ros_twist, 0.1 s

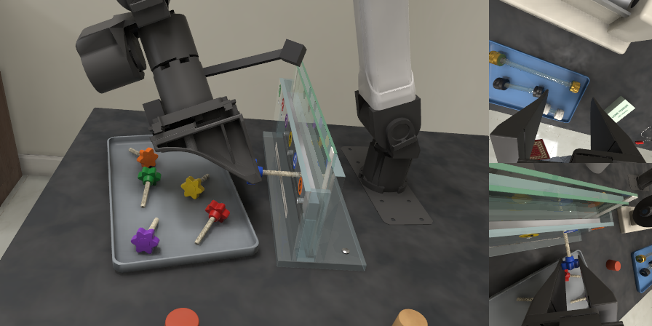R 275 -209 74, -33 52 -79, 7 85 52, 26. L 398 294 108, -6 1 -100, -7 100 1, 75. Camera 360 215 357, -15 -83 -53, -99 12 9

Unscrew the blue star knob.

right_twist: {linear: {x: 0.001, y: 0.002, z: 0.000}, angular: {x: 1.75, y: -0.16, z: -0.06}}
right_gripper: {position: 0.016}
left_twist: {linear: {x: 0.000, y: 0.000, z: 0.000}, angular: {x: 0.00, y: 0.00, z: 0.00}}
left_gripper: {position: 0.075}
